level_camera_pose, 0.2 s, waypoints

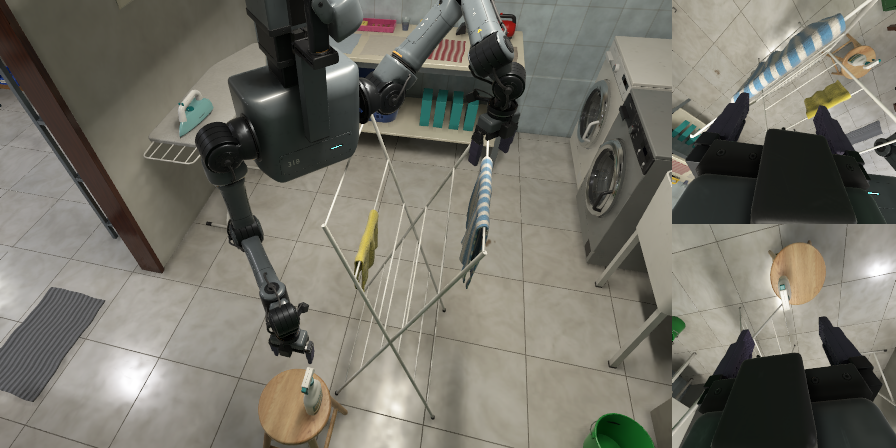R -180 1178 548, 0 100 0, -97 0 26, 94. L 375 731 894, 0 100 0, -88 0 -47, 94. Base. Camera 2160, -4 74 67, 100 5 0
R455795387500600500403500526094 L594683474500600500412500453094 B500500500

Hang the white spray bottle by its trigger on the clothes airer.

R453795387500600500404500528094 B499499509
